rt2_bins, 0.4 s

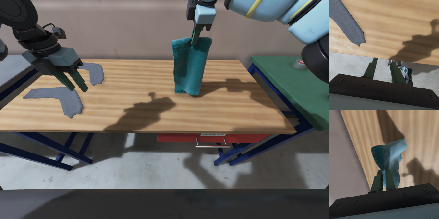R 678 -113 1089, 36 0 -93, -93 -2 -36, 9. L 501 299 1004, 2 0 -100, -11 -99 -1, 38. Base. Head 0 52. Camera 207 0 1251, 62 0 -78, 0 -100 0

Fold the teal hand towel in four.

0 124 128 125 128 128 128 241 128 128 128 128 128 128 168 128 128 128 128 128
